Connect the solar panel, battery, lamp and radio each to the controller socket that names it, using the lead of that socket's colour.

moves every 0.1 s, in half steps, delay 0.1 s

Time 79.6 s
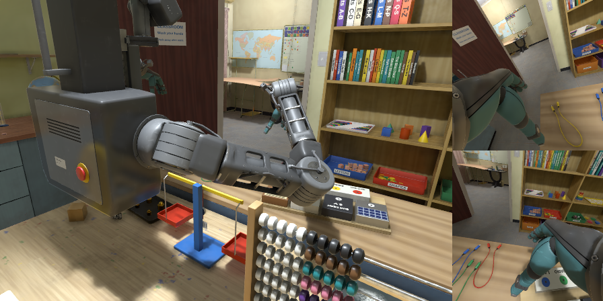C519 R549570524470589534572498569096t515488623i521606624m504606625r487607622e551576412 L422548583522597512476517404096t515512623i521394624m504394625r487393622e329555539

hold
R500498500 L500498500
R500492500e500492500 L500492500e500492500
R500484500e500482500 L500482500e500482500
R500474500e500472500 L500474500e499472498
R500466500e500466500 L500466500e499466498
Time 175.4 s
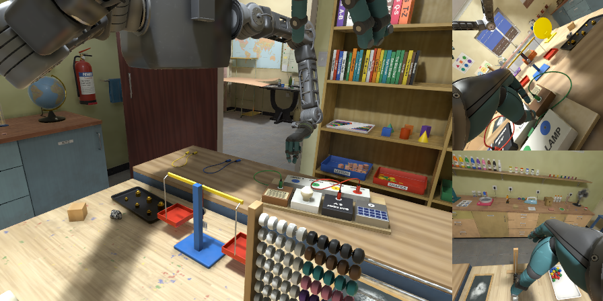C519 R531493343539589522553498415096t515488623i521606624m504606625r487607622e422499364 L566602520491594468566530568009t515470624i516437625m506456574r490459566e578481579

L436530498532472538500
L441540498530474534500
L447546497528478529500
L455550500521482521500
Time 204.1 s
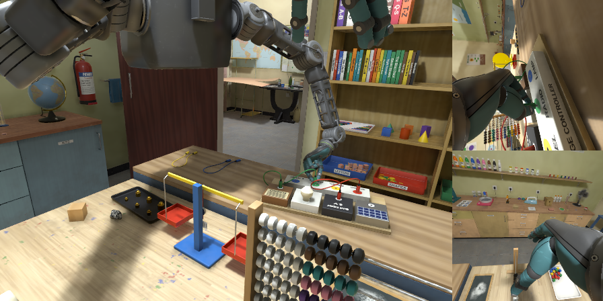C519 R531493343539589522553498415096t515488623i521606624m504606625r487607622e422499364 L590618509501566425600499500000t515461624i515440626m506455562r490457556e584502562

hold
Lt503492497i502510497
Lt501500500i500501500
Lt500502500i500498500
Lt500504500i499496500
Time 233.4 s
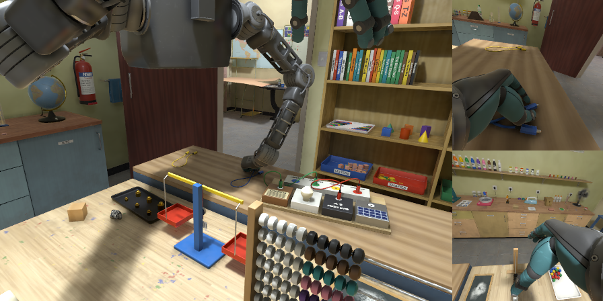C519 R531493343539589522553498415096t515488623i521606624m504606625r487607622e422499364 L534632564529574560591500458010t516470624i515435625m507456573r490460566e575523555

L502506499500500500500t500491498i501510497m500500498r500500497
Lt500485496i502515495m500500497
Lt500488497m500500497r500500497
Lt498496499i500503499m500500497r500500497
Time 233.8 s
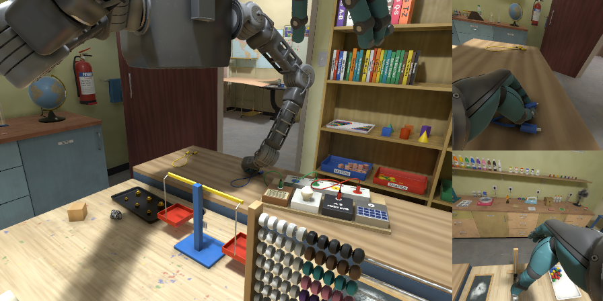C519 R531493343539589522553498415096t515488623i521606624m504606625r487607622e422499364 L535632563529574561591500457002t517466623i516441624m506456571r490460563e575523555

L498504501500498500500t498498499i500502500m500500497
L500504500500490500500i500501500m500500497r500500497
L503504496500480500500t498499500i500499501m500500497r500499497
L504502496500472500500t498500501i500498501r500499498
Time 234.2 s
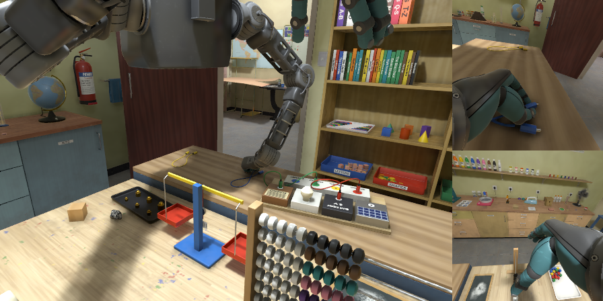C519 R531493343539589522553498415096t515488623i521606624m504606625r487607622e422499364 L534632563526574562592500461003t517467623i516442624m506456568r490460560e575523555

L504502496500470500500t498501501m500500499r500499500
L504504498498478501500t498502500i499498500m500500501r500500502
Lt498501500i499500500m500500503r500500503
Lr500501503
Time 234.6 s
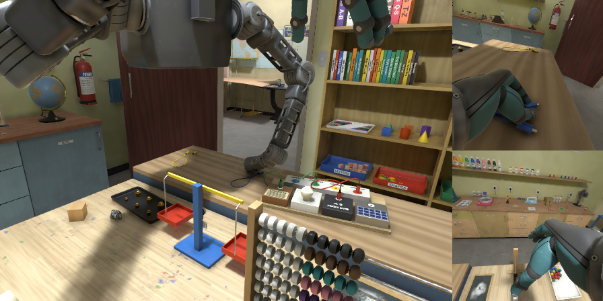C519 R531493343539589522553498415096t515488623i521606624m504606625r487607622e422499364 L535632563515574565597500477004t517466623i516439625m506456567r490459560e575521557

L500504500500498500500t499502501m500500503r500501503
hold
Lm500500502
L500504500500498500500t499499500i500503500m500500502r500500501
L502504499500492500500t499493498i501508498m500501500r500499500
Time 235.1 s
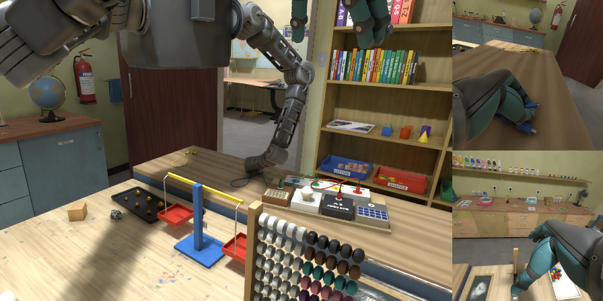C519 R531493343539589522553498415096t515488623i521606624m504606625r487607622e422499364 L535632563515574565597500478004t517467624i516440625m506456571r490460563e575520557

L502504499500490500500t500487496i502513495m500500497r500499498
Lt500485495i502514494r500500497
Lt500485495m500500497r500500497
Lm500500497r500500497
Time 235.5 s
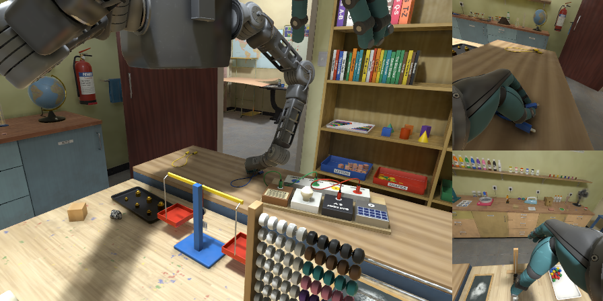C519 R531493343539589522553498415096t515488623i521606624m504606625r487607622e422499364 L535632563512574566598500482001t517466623i516442624m507456569r490459562e575520558

Lm500500497
Lm500500497r500499497
hold
Lm500499497r500499498
hold
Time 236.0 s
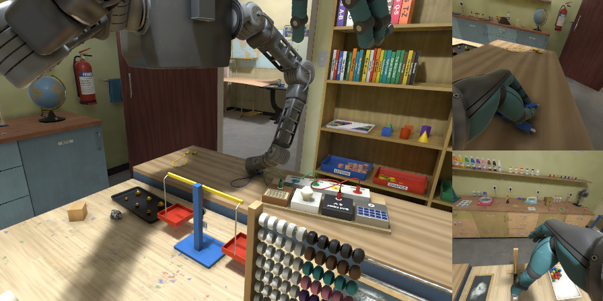C519 R531493343539589522553498415096t515488623i521606624m504606625r487607622e422499364 L535632563512574566598500482001t517466623i516442624m507456564r490458557e575520558

hold
L498500501
L498494501
L500476500496498500500t499487496i502511496r500499499
L504456496493498499500t500493498i501507498
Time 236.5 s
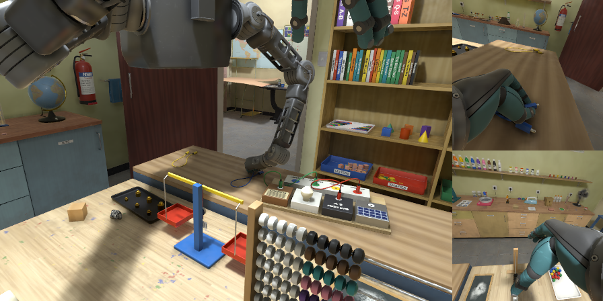C519 R531493343539589522553498415096t515488623i521606624m504606625r487607622e422499364 L534632563512574566598500482002t516465623i516442624m507455563r490458556e575520558

L512434487486496498500t500495499i501504499
L514418479478496500500
L521416471468492498500t501495499r500500501
L528426466459490498500t501493498i501507498
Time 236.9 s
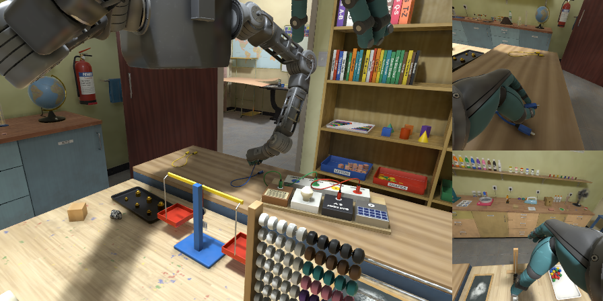C519 R531493343539589522553498415096t515488623i521606624m504606625r487607622e422499364 L536620560511580559599498484003t515466624i516441625m507455563r490457555e579508566

L534442456450490498500t501491497i501509497
L537454453444490499500t501490497i501510497
L538462450442488500500t502488496i502512496r500500499
L538464450441488498500t502487496i502514495
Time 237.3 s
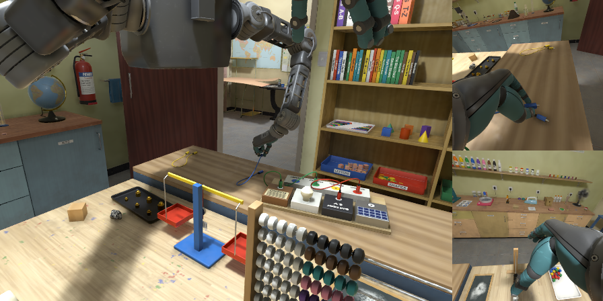C519 R531493343539589522553498415096t515488623i521606624m504606625r487607622e422499364 L542608551509595531599493492002t516465623i516441625m507455563r490457556e579487576

L541470444441488498500t502486495
L546476436443488497500i502515494
L552486425445490496500t502486495
L556494416445490496500
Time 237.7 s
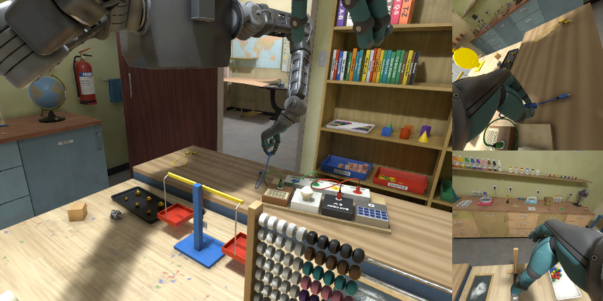C519 R531493343539589522553498415096t515488623i521606624m504606625r487607622e422499364 L550602539509599492600491504001t516465623i516442625m507455563r490457555e576473582

L555500410445490498500
L558504406445490498500
L557504404447490497500t502488496i502513495
L555506405447490497500t502487496i502514495
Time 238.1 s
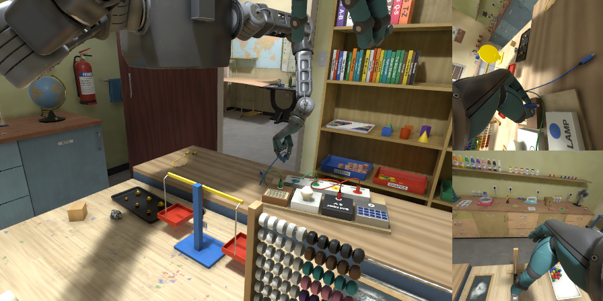C519 R531493343539589522553498415096t515488623i521606624m504606625r487607622e422499364 L562601520512590457599493514001t516465623i516442625m507455563r490457555e576475581

L552518411452490497500t502486495i502515494
L546532419457492499500
L537544430468494498500
L528550444477494498500e518568451
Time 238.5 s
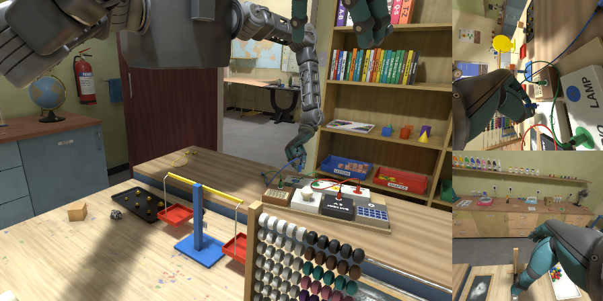C519 R531493343539589522553498415096t515488623i521606624m504606625r487607622e422499364 L572603501517571432598498522001t516465623i516442625m507455563r490457555e580486575

L520548459486496498500e511558459
L518540469492498497500t502488496i502513495e507546465
L509528482497500499500i502512496
L505516488t501494499i501507498
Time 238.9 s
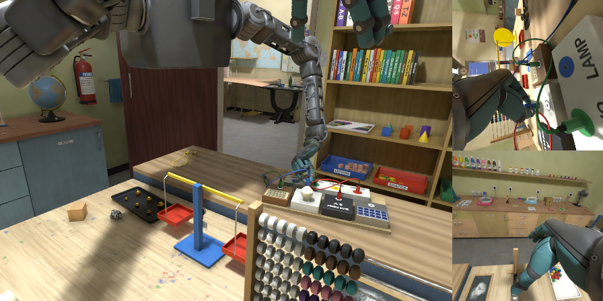C519 R531493343539589522553498415096t515488623i521606624m504606625r487607622e422499364 L577612491519562424597500524001t516465623i516442625m507455563r490457555e582498567

L504508494t501495499i501506498
Lr500500501
Lm500500501
Lt499494498
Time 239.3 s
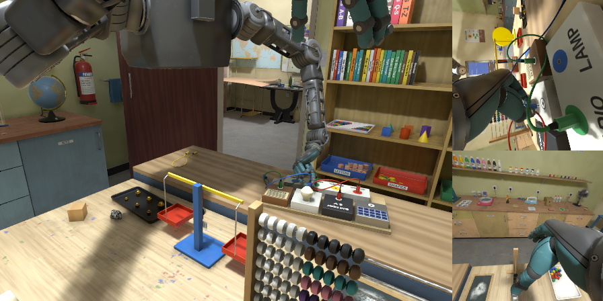C519 R531493343539589522553498415096t515488623i521606624m504606625r487607622e422499364 L578615489519562423597500524002t516465624i516441625m507455563r490457556e583501565

hold
L500500500504500500500
L500500500513500498500
L499500498521500496500
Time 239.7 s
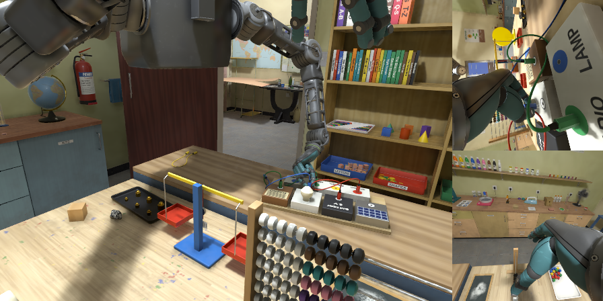C519 R531493343539589522553498415096t515488623i521606624m504606625r487607622e422499364 L578615490519562424597500524002t515466624i516441625m507455563r490457556e583501565

L499502498523500497500
L497502499519500497500
L500502500511498499500
hold
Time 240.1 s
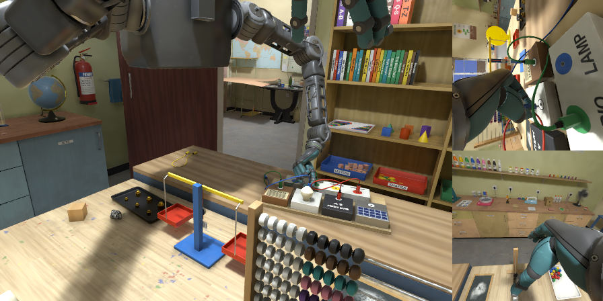C519 R531493343539589522553498415096t515488623i521606624m504606625r487607622e422499364 L578615490520572433597494524002t515466624i516441625m507455563r490457556e584498565

hold
L500500500
hold
L500500500499502507500
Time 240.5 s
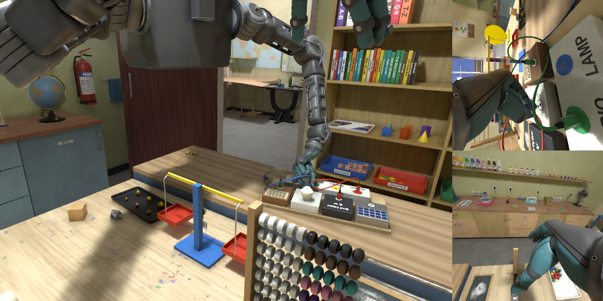C519 R531493343539589522553498415096t515488623i521606624m504606625r487607622e422499364 L578615490521573435597494524002t515466624i516441625m507455563r490457556e584497565

L501502502496502515500
L501502502496500515500
L500502500
hold
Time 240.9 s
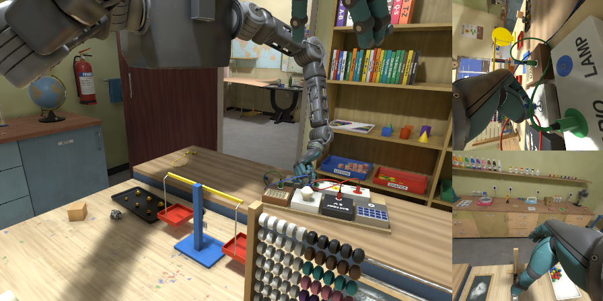C519 R531493343539589522553498415096t515488623i521606624m504606625r487607622e422499364 L578616490515573433597502524002t515466624i516441625m507455563r490457556e584499563

hold
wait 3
L501504502
L501506502499500498500
L498508501
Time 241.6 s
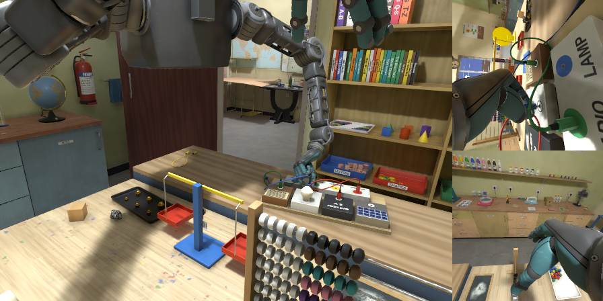C519 R531493343539589522553498415096t515488623i521606624m504606625r487607622e422499364 L578616490515573433597502524002t515466624i516441625m507455563r490457556e584499563

L497508499
L499508498
L501508497t502493498i501507498
L502508499t503491498i501509498
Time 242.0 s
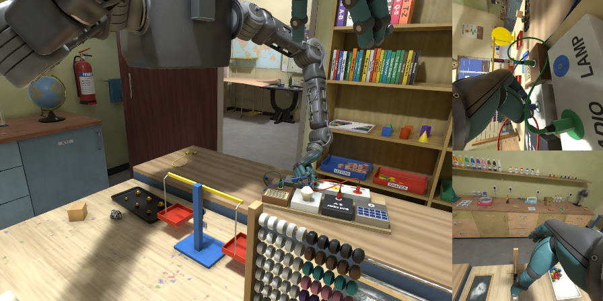C519 R531493343539589522553498415096t515488623i521606624m504606625r487607622e422499364 L578617490515573433597502524002t513465624i516442625m507455563r490457556e584500563

L502508499t503490497i502510497
Lt503488497i502512496m500500499
Lt504487496i503515495r500500499
L503504501502500499500t504485495i502516494
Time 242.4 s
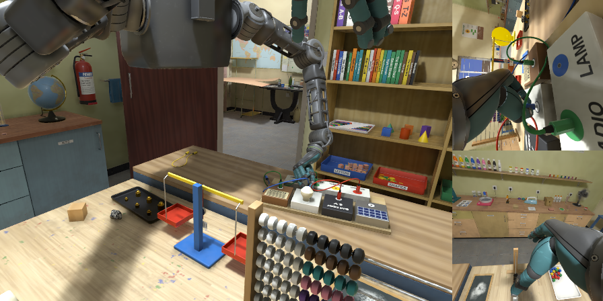C519 R531493343539589522553498415096t515488623i521606624m504606625r487607622e422499364 L578618490515573433597502524001t512464623i516441625m507455563r490457556e584501562

hold
hold
L504506503
L506506504
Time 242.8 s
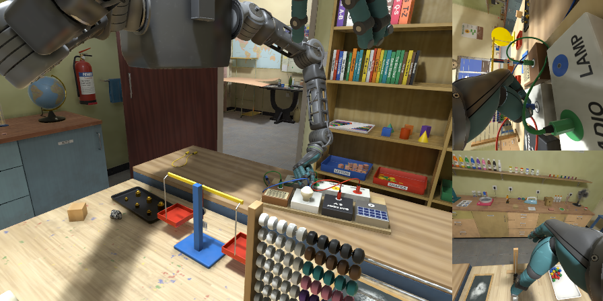C519 R531493343539589522553498415096t515488623i521606624m504606625r487607622e422499364 L578618490515573433597502524000t512463623i516441625m507455562r490457555e584501562

hold
hold
hold
L505506502
L506508504
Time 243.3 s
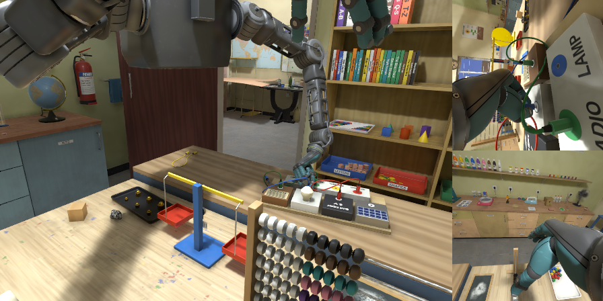C519 R531493343539589522553498415096t515488623i521606624m504606625r487607622e422499364 L578618490515573433597502523000t512463623i516441625m507455562r490457555e584501562

hold
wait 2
Lt505488496i503515495m500500501r500500501
L504504500t504496499i501507498m500500504r500502504
L503498501t503505501i500497500m499501510r500501505
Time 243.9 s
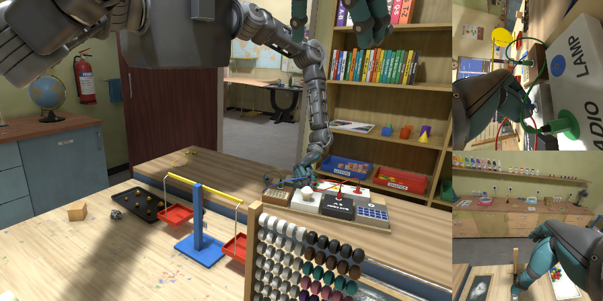C519 R531493343539589522553498415096t515488623i521606624m504606625r487607622e422499364 L578618490515573433597502523000t512463623i516441625m507455563r490457556e584501562

L502490499t503508501i499494500m499500507r500503507
L499478498t502509501i499494500m500500503r500502507
L497468495t501506501m500500502r500501505
L495468494t500502500m500500502
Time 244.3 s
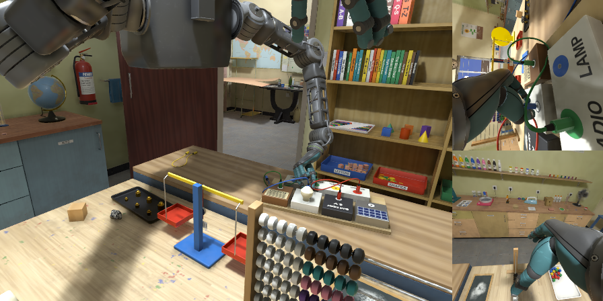C519 R531493343539589522553498415096t515488623i521606624m504606625r487607622e422499364 L578617490515573433597501524009t515470624i515436625m506456571r490460563e584499563

L495476494i499500500
Lt500499500i500501500m500500502
L499496498
hold
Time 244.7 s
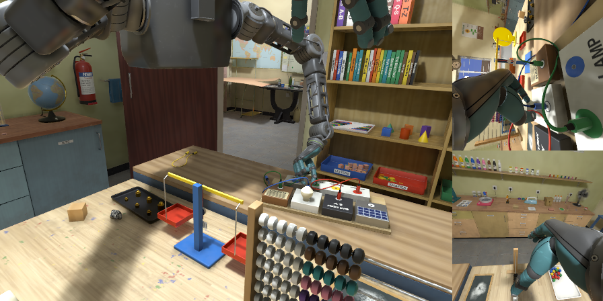C519 R531493343539589522553498415096t515488623i521606624m504606625r487607622e422499364 L577612489515573434597501524012t515472624i515434626m506456573r490460566e584496565

hold
Lt500495500i500505500
L499500503
Lt500495500i501506500
Lt500495500i501506500
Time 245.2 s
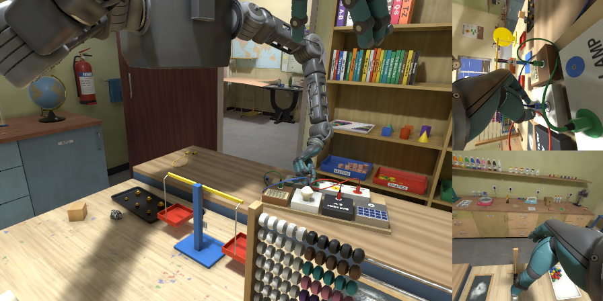C519 R531493343539589522553498415096t515488623i521606624m504606625r487607622e422499364 L577612489515573433597501524005t515468625i515439626m506456574r490460566e584496565

Lt500495500i501506500
Lt500495500i501506500
Lt500495500i501506500
Lt500499499i500504499
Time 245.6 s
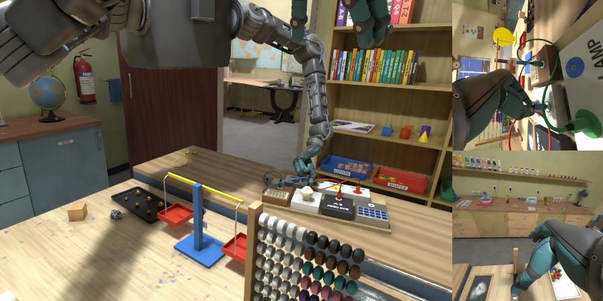C519 R531493343539589522553498415096t515488623i521606624m504606625r487607622e422499364 L577611489515573433597501524000t515463625i516445626m506456574r490460566e584496565

Lt501493498i501508498
Lt501488496i502512496m500500497r500500497
Lt501485496i502515495
Li502514495m500500497r500500497
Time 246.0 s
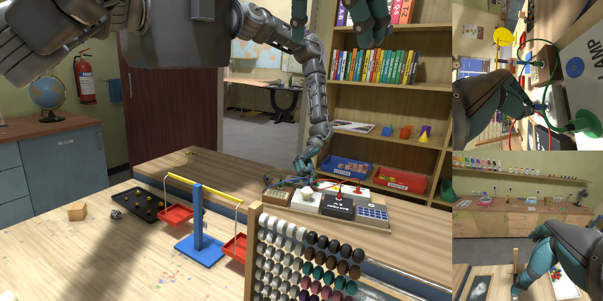C519 R531493343539589522553498415096t515488623i521606624m504606625r487607622e422499364 L577611489515573433597501524000t515463625i517447626m506456572r490460564e584496566

Lm500500497r500500497
Lt501485495i502514495m500500497
Lm500500497r500500497
Lm500500497r500499497
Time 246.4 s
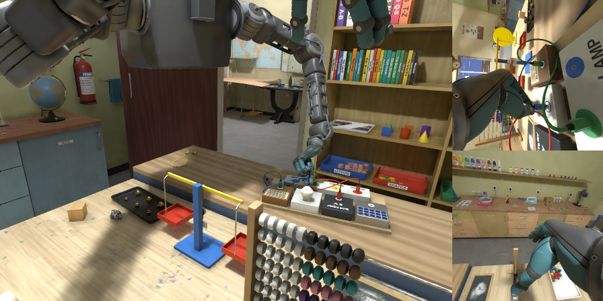C519 R531493343539589522553498415096t515488623i521606624m504606625r487607622e422499364 L577611489515573433597501524000t515462625i516447626m506456568r490460561e584496566

hold
Lm500500497r500499497
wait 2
Lm500499498r500499499
L503502501
L504504503
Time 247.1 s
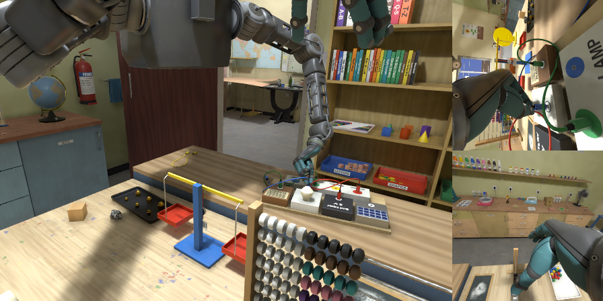C519 R531493343539589522553498415096t515488623i521606624m504606625r487607622e422499364 L577611489515573433597501524000t515462625i516447626m506456564r490458556e584496566

L504508504
L503512505
L502516504
L499518503
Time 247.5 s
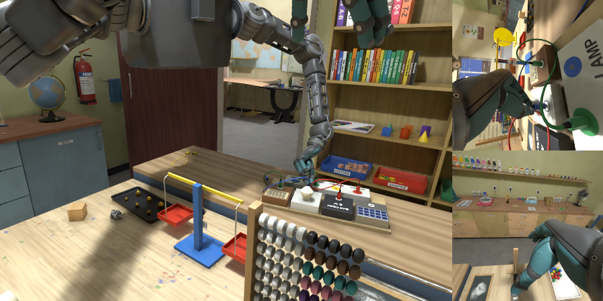C519 R531493343539589522553498415096t515488623i521606624m504606625r487607622e422499364 L578612490515573433597502524000t514462625i516446626m506455563r490457556e584496565

L497520504
L497516504
L502514504
L504514504t507490498i502512496
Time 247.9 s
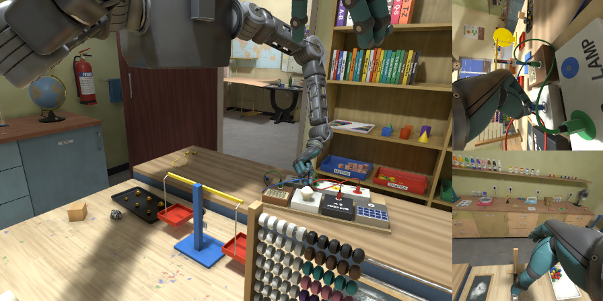C519 R531493343539589522553498415096t515488623i521606624m504606625r487607622e422499364 L577613490515572433597502523000t509460624i516446626m506455563r490457556e584497565

Lt507492498i502510496m500501502r500500501
Lm500501503r500500502
hold
L502512504i502512496m500500502r500501502
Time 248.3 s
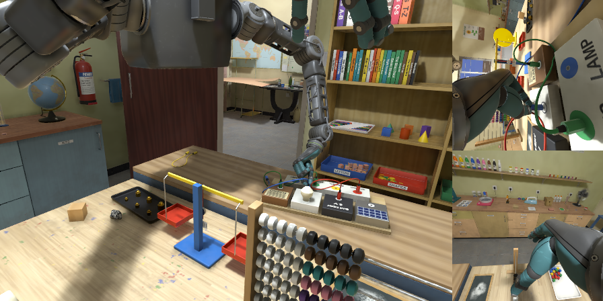C519 R531493343539589522553498415096t515488623i521606624m504606625r487607622e422499364 L577614490515572433597502523000t510459624i516445626m506456565r490458557e584498565

L502510504
L504508503
L505506502
L509506504
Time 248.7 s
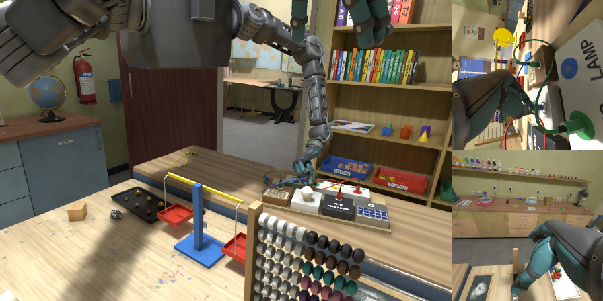C519 R531493343539589522553498415096t515488623i521606624m504606625r487607622e422499364 L577614490515573433597502523000t511459624i516445626m506456566r490458559e584497565

hold
L508512507
L505514506
hold
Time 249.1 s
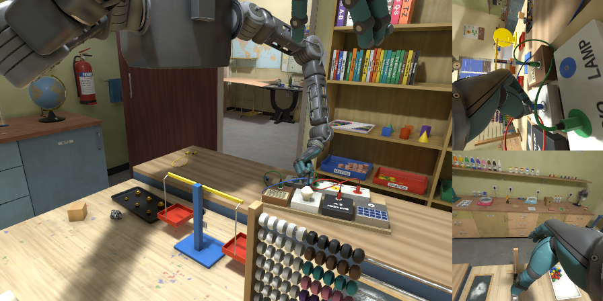C519 R531493343539589522553498415096t515488623i521606624m504606625r487607622e422499364 L578614491515573433597502524000t512459624i516446626m506456566r490458559e584497565

hold
hold
L502504499
L502502499
L504500498
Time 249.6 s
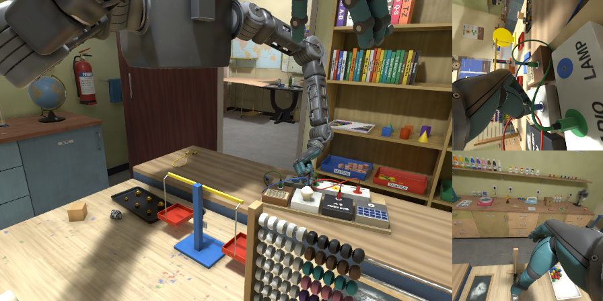C519 R531493343539589522553498415096t515488623i521606624m504606625r487607622e422499364 L578614491515573433597502524000t513459624i516447626m506456566r490458559e584498565

L504498498
hold
Lm500500501r500500501
hold
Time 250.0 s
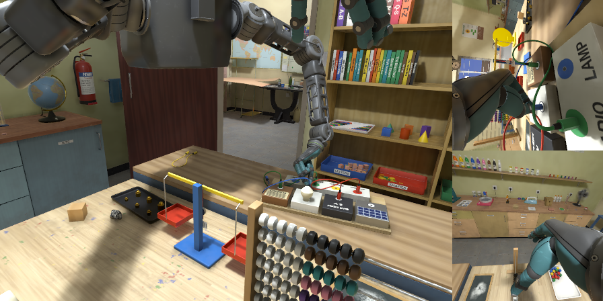C519 R531493343539589522553498415096t515488623i521606624m504606625r487607622e422499364 L578614491515573434597502524000t515458624i517448625m506456566r490458559e584497565

hold
Lt501495498i501507498r500500501
Lt501502500i500498500m500501503r500501503
Lt501511500i499489500m500500506r500501505
Lt501513501i498483501m500500506r500501505
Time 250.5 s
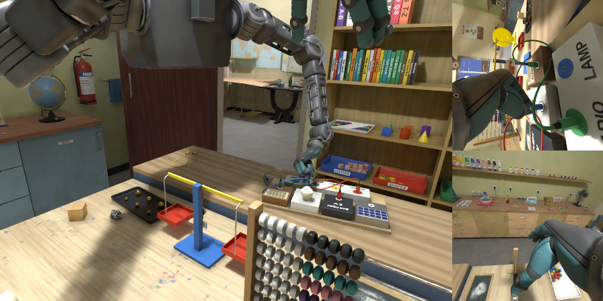C519 R531493343539589522553498415096t515488623i521606624m504606625r487607622e422499364 L578614491515573434597501524000t514461624i517448626m506456569r490459561e584497565

Lt500511500i498482500m500500504r500500504
Li499491499r500500502
Lt500502500i500499499
Li500502499
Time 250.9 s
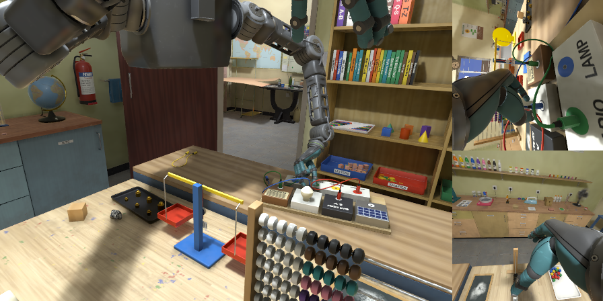C519 R531493343539589522553498415096t515488623i521606624m504606625r487607622e422499364 L578614491515573433597501524013t515472624i515432626m506456574r490460566e584497565

Li500502500
hold
L499496503
L499490507
L500480513
L501472520
